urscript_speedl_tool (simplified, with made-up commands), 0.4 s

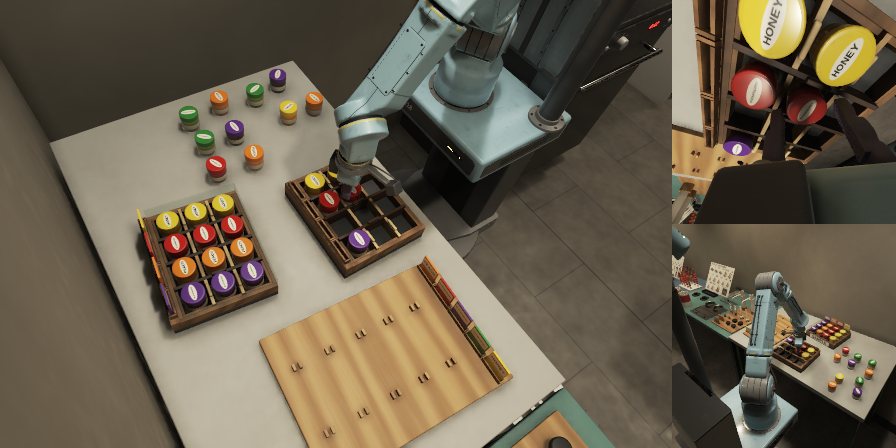R 95 789 591, -1 100 -2, 36 3 93, 50. Base. Camera 861, 8 84 54, 100 -9 0

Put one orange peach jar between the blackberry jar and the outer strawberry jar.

speedl(in_tool([0.094, 0.012, -0.040, -0.02, 0.00, -0.71]), a=5)
rq_move(61)
set_base([0.000, 0.000, 0.000])
